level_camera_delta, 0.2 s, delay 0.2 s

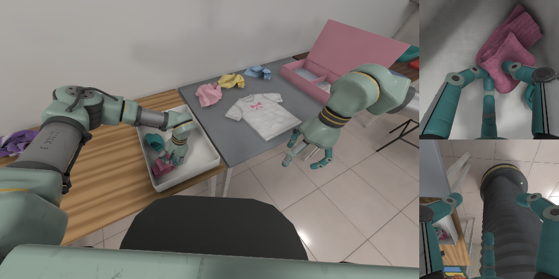R 275 424 262, -15 98 -10, 1 -10 -100, 89, tips 0 -53 147, 46 26 146, -46 26 147. L -166 622 363, -31 95 -8, -92 -32 -24, 17, tips 0 30 146, 8 -5 146, -8 -5 147. Base. Head 3 52. Camera 1424, 0 79 62, 100 0 0

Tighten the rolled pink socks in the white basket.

R500500500500500500501t500500500i500501500m500501500 L492501498497500511497t500494500i500500500m500500500 B500500500
